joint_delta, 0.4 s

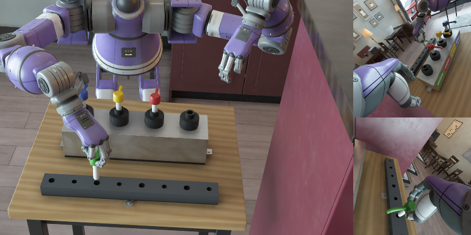R joints 129 32 -79 71 92 -67 -5, 668 -95 949, 0 0 -100, 72 70 0, 22, tips 15 27 124, 24 64 126, 6 65 125, -10 41 59. L joints 114 66 -32 107 99 -100 3, 464 281 1065, 0 0 -100, -77 63 0, 46, tips 15 -16 124, 24 -77 125, 6 -78 126, -10 -40 66. Torso joints 285. Base. Camera 1550 -22 1789, -77 11 -63, 10 99 5

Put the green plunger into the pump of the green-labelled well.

R589453504503523436571485t502516496i499491498m500493498r500501497 L503499500499500498500499t500499500i500500500m500500500r500500500 T499 B500500500
